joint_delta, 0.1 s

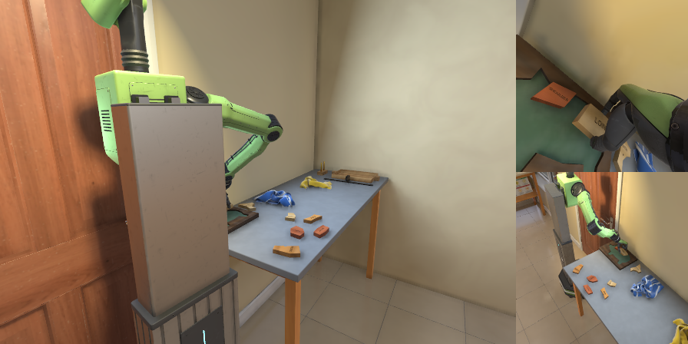R joints -50 73 111 -41 63, 299 -481 961, -8 -34 -94, 100 -7 -5, 29, tips 15 17 124, 15 77 125, 6 45 62, -10 43 56. Torso joints 893. Base. Camera -681 328 1420, 66 -71 -23, -74 -68 -2

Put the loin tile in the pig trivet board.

R497503501500504485t501521496i502480496m500500500r500500500 B500500531
